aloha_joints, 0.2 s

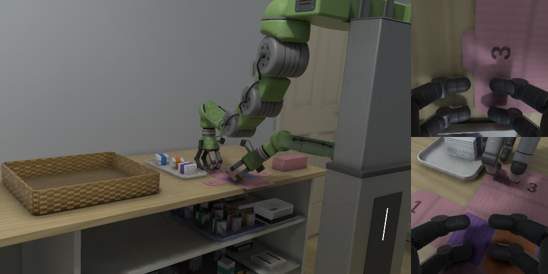R joints -31 -45 56 82 15 -52 102, 459 33 817, 63 40 -66, 53 -85 0, 18, tips 18 -17 131, 18 17 131, -18 18 130, -18 -17 130. L joints -15 37 8 52 46 -127 65, 592 50 804, -8 0 -100, -99 -7 8, 19, tips 18 17 131, 18 -17 130, -18 -17 131, -18 18 131. Torso joints 694. Base. Camera -723 1012 1242, 80 -57 -18, -57 -82 6
[-0.268, 0.644, 0.140, 0.913, 0.811, -2.215, 1.133, 0.15, 0.018, 0.017, 0.131, 0.018, -0.017, 0.130, -0.018, -0.017, 0.131, -0.018, 0.018, 0.131, -0.537, -0.780, 0.980, 1.425, 0.266, -0.912, 1.774, 0.15, 0.018, -0.017, 0.131, 0.018, 0.017, 0.131, -0.018, 0.018, 0.130, -0.018, -0.017, 0.130, 0.694, 0.000, 0.000, 0.000]

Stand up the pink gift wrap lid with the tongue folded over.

[-0.262, 0.654, 0.134, 0.898, 0.819, -2.214, 1.127, 0.15, 0.018, 0.017, 0.130, 0.018, -0.017, 0.131, -0.018, -0.017, 0.131, -0.018, 0.017, 0.131, -0.538, -0.764, 0.951, 1.397, 0.258, -0.873, 1.762, 0.15, 0.018, -0.017, 0.130, 0.018, 0.018, 0.131, -0.018, 0.016, 0.134, -0.018, -0.020, 0.135, 0.693, 0.000, 0.000, 0.000]
